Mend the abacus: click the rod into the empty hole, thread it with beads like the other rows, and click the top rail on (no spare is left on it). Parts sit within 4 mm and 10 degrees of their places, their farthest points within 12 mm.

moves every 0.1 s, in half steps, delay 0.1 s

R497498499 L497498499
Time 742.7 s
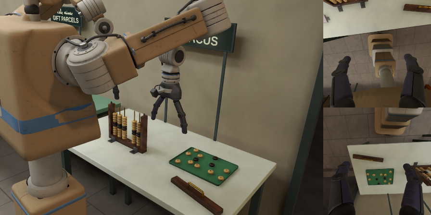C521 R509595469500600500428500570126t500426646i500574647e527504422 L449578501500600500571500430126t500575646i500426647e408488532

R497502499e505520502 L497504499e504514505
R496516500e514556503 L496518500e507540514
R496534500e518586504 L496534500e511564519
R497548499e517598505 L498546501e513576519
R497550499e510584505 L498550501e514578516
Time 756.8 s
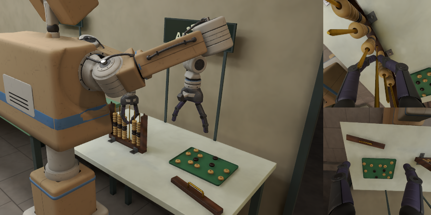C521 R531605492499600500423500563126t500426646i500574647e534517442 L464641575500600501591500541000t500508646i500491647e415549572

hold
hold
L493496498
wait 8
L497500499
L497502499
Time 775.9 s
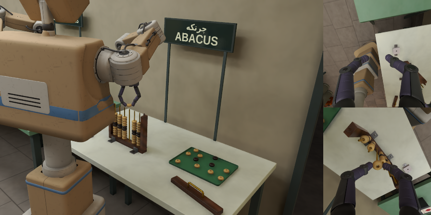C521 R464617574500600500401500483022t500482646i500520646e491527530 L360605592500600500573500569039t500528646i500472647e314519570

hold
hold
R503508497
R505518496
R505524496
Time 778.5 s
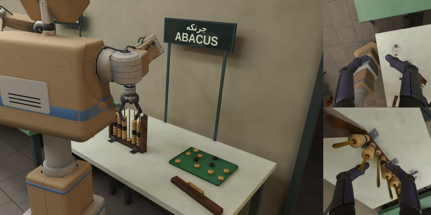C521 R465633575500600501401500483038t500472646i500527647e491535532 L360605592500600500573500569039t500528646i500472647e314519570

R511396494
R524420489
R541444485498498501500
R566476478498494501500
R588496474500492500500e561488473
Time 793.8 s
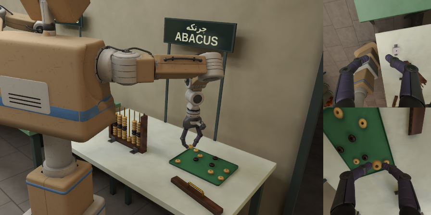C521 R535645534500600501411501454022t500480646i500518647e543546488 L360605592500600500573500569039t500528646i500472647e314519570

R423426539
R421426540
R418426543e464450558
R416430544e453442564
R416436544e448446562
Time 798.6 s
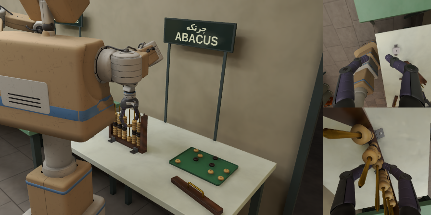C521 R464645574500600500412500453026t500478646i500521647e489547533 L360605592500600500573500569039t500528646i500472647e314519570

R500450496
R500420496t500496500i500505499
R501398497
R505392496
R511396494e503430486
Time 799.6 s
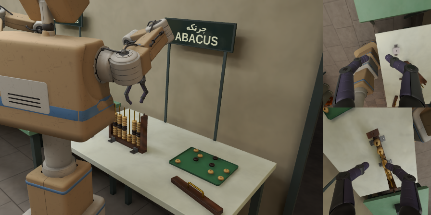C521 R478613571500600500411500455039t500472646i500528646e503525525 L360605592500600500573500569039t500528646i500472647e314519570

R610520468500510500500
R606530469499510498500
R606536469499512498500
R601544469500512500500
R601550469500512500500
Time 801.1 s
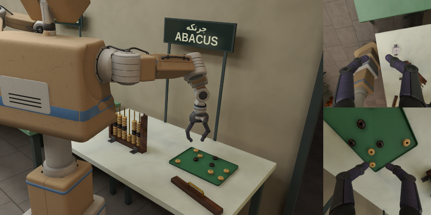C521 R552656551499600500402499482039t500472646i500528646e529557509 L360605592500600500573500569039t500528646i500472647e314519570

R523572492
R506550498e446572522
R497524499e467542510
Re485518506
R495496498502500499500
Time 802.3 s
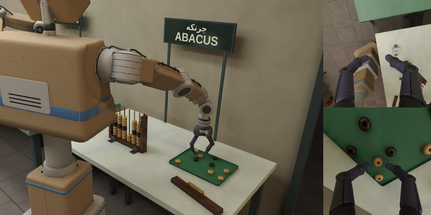C521 R555667551500600500401500483039t500472646i500528646e521570513 L360605592500600500573500569039t500528646i500472647e314519570

hold
hold
R497506492t500504500i500496500
R497516491
R495516491t500504500
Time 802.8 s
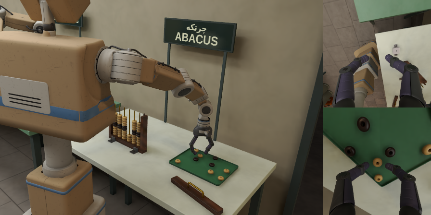C521 R555670550500600500401500483034t500475646i500525646e520572513 L360605592500600500573500569039t500528646i500472647e314519570

R495508493t500504500i500496500
R498502494t500504500
Rt500504500i500496500
Rt500504500i500496500
R496494495t500504501i500496501
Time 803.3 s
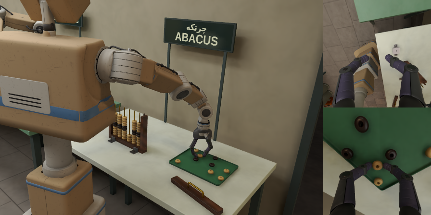C521 R555671550500600500401500483024t500480646i500521646e519574513 L360605592500600500573500569039t500528646i500472647e314519570

R494476496500502500500t500501500i500499500
R490454495t500502499i500496499
R477428500
R459410505t500505498i500493498
R438408510t500505499
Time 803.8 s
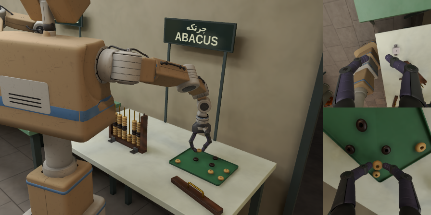C521 R551659551500600501401500484022t500481646i500520646e529561508 L360605592500600500573500569039t500528646i500472647e314519570

R422420514
R411432518t500504499
R406438522
R402440523e480464527
R404442523e472456534
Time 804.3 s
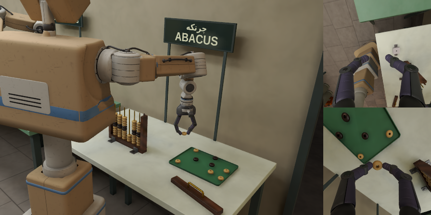C521 R529641557500600501401501484022t500482646i500520646e531549507 L360605592500600500573500569039t500528646i500472647e314519570

R405440520e467446538
R405440520e463448537
R403440521e453452541
R406442522e449456540
R406442524e444452538
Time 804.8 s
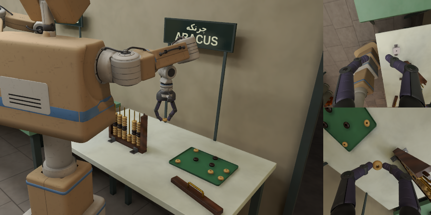C521 R505626563500600500401500484022t500482646i500520646e522536516 L360605592500600500573500569039t500528646i500472647e314519570

R404446523501498502500e435456539
R403450521e432462536
R399452522e423462535
R400460524e417472535
R402468523
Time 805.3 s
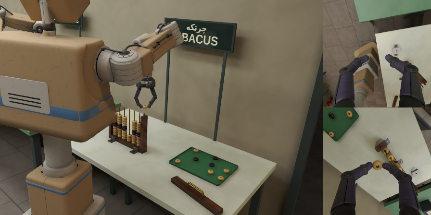C521 R479614570500600500401500483022t500482646i500520646e504525525 L360605592500600500573500569039t500528646i500472647e314519570

R413484519
R437504513
R462520508
R482526502
R495518498
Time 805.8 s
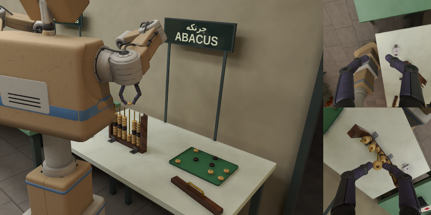C521 R464616574500600500401500483022t500482646i500520646e492528530 L360605592500600500573500569039t500528646i500472647e314519570

hold
hold
R501498497
hold
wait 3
R502498495
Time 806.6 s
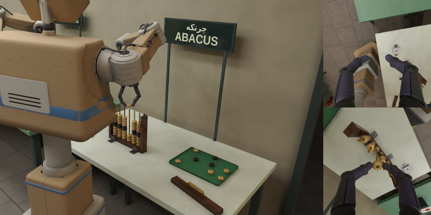C521 R464617574500600500401500483022t500482646i500520646e492529530 L360605592500600500573500569039t500528646i500472647e314519570

R507500495
hold
hold
hold
R500508496
R501518497
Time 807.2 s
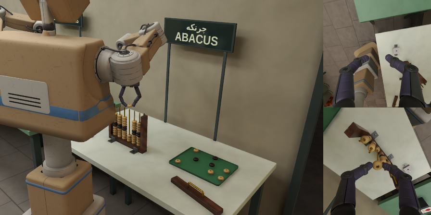C521 R465617574500600500401500483022t500482646i500520646e492529530 L360605592500600500573500569039t500528646i500472647e314519570

R503526497
R503528497
R500544496
R501560497
R503576497
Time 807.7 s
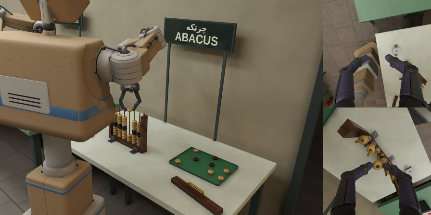C521 R465627574500600500401500483022t500482646i500520646e491536532 L360605592500600500573500569039t500528646i500472647e314519570

R501578497
R502566495
R500546496
R501524497
R501510497
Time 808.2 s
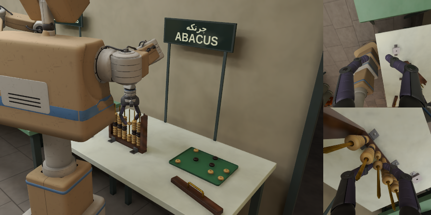C521 R465643574500600500401500483022t500482646i500520647e489547533 L360605592500600500573500569039t500528646i500472647e314519570

hold
hold
R502500495t500503499i500495499
Rt500501500i500498500
R501500497t500499500i500501500
R501494497t500497500i500503500
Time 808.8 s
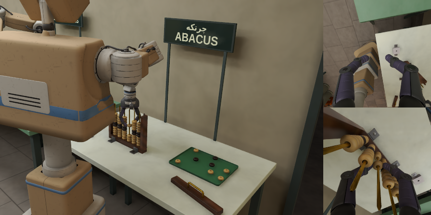C521 R465645574500600500401500483023t500482646i500521647e490547533 L360605592500600500573500569039t500528646i500472647e314519570

R500476496t500495500i500505500
R500450496t500491500i500507500
R501422497t500493500i500504500e500446496
R503402497
R504394494
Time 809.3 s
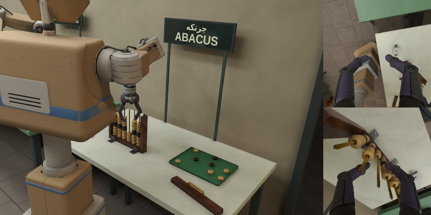C521 R465633574500600501401500483038t500473646i500527647e492537532 L360605592500600500573500569039t500528646i500472647e314519570

R508396493
R521418488
R538444482
R561472473
R581494466
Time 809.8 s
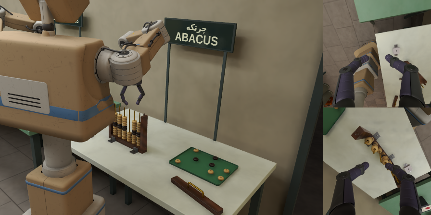C521 R470613572500600501401500483039t500472646i500527647e500525527 L360605592500600500573500569039t500528646i500472647e314519570

R595510458
R601520456e570504464
R603530456
R600534459499500498500
R595544458
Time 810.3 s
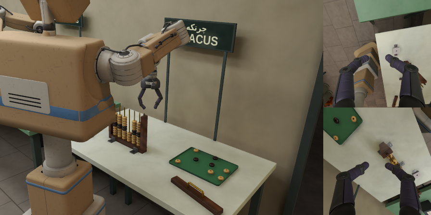C521 R495617562500600500401500483039t500472646i500527647e519527516 L360605592500600500573500569039t500528646i500472647e313519570

R596548460
R594554461
R591558462
R589560463
R585560464
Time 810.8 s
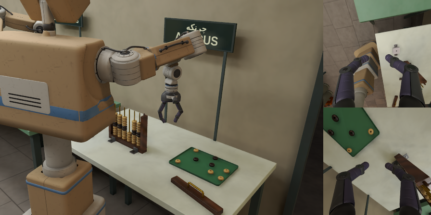C521 R519632553500600500401500483039t500472646i500527647e532536506 L360605592500600500573500569039t500528646i500472647e314519570

R587562464e528550471
R585562464e524558472
R580566464
R575574466
R559582474
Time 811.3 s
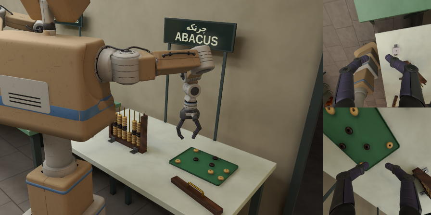C521 R541649544500600500401499483039t500472646i500527647e537549499 L360605592500600500573500569039t500528646i500472647e314519570

R541584483e486570509
R520568490
R507548495
R500522500
R496506500
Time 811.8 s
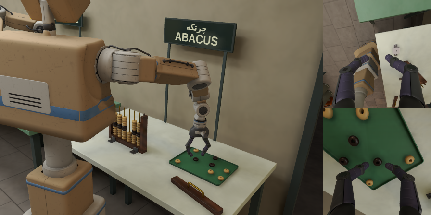C521 R549667541500600500401500483039t500472646i500527647e534561501 L360605592500600500573500569039t500528646i500472647e314519570

hold
hold
hold
hold
R497494499
R496494500
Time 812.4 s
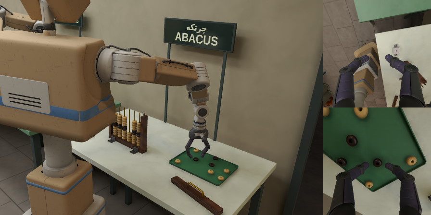C521 R549667541500600500401500483039t500472646i500527647e534561501 L360605592500600500573500569039t500528646i500472647e314519570

hold
hold
hold
R499510498t500505500i500494500
R499522498500502500500
R499520498t500505500i500494500
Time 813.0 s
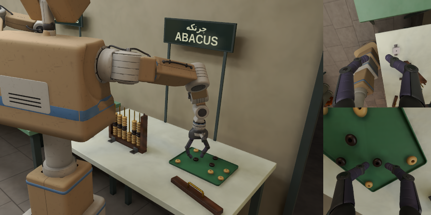C521 R548670541500600500401500484030t500476646i500523647e533563502 L360605592500600500573500569039t500528646i500472647e314519570

R499508498t500505500i500494500
R499502498t500505500i500494500
Rt500505500i500494500
Rt500501499i500497499
R499496498t500503499i500494498
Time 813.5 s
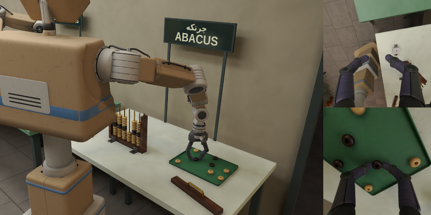C521 R549671542500600500401500484023t500480647i500519647e532564502 L360605592500600500573500569039t500528646i500472647e314519570

R497480499
R494456500t500505499i500493498
R482428502
R467412508
R449408517
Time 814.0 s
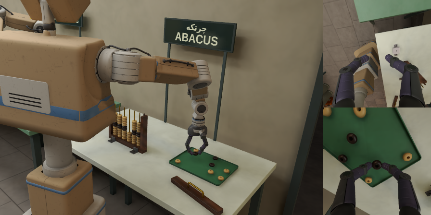C521 R544656543500600501401500484022t500480646i500518647e537555499 L360605592500600500573500569039t500528646i500472647e314519570

R436416522
R425426528
R419428530e482460532
R415430529
R417434529
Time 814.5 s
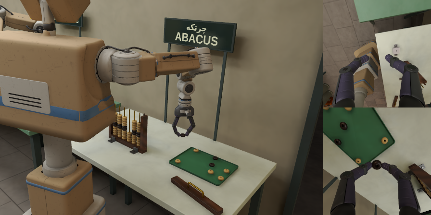C521 R527639550501600500401501484022t500480646i500518647e535544503 L360605592500600500573500569039t500528646i500472647e314519570

R417434531
R417434531e457454546
R415436529e453452545
R413438530e446452545
R414446532e440458546
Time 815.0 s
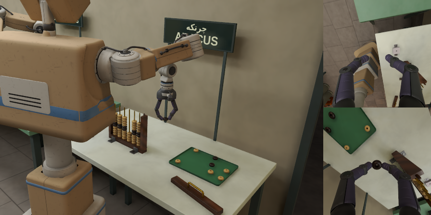C521 R505623559501600500401501484022t500480646i500518647e525533513 L360605592500600500573500569039t500528646i500472647e314519570

R408448534e432460547
R408456534e425466545
R406462535e420472542
R402472536e415484542
R402482534e415498540
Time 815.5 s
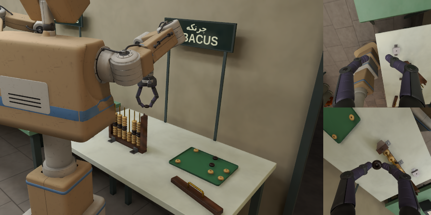C521 R481613569501600500401501484022t500480646i500518647e505525524 L360605592500600500573500569039t500528646i500472647e314519570

R413498530e420512536
R428510524e429518528
R452520515
R477524506
R494518500
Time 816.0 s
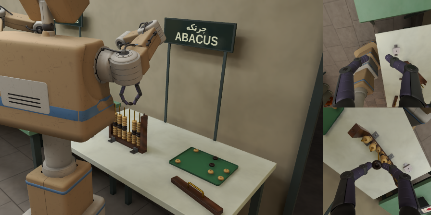C521 R464616575501600499401501484022t500480646i500518647e490528530 L360605592500600500573500569039t500528646i500472647e314519570

hold
hold
hold
hold
hold
R504498494
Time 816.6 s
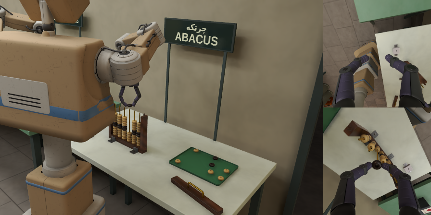C521 R464617575500600500401500484022t500480646i500518647e490529531 L360605592500600500573500569039t500528646i500472647e314519570

hold
hold
hold
R500508496
R500520494
R500526494
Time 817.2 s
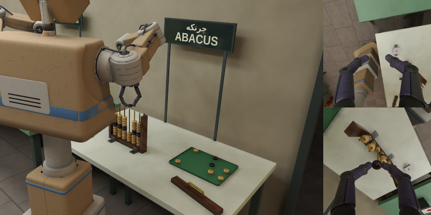C521 R464619575500600500401500484022t500480646i500518647e491530531 L360605592500600500573500569039t500528646i500472647e314519570

R500528496
R500542496
R503560497503498501500
R503576497
R503580497
